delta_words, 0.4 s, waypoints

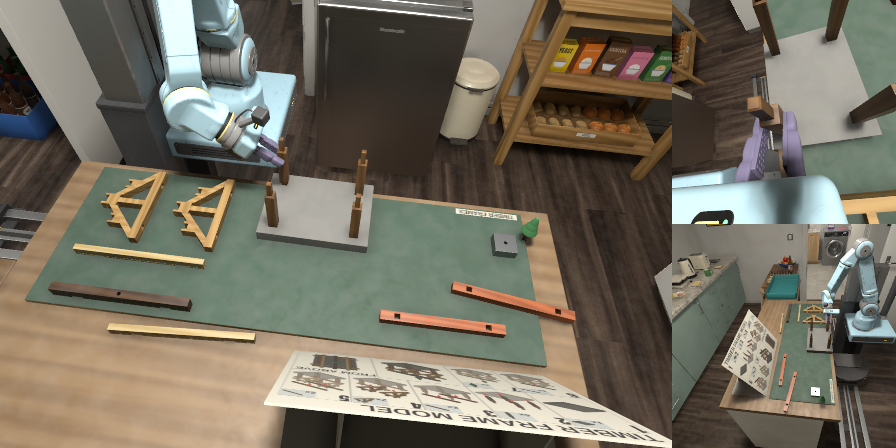R -90 617 613, 81 58 -11, -14 0 -99, 17. Camera 727, 3 80 60, 100 -4 0

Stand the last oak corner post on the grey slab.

R down 8 tipaway 0 close 17
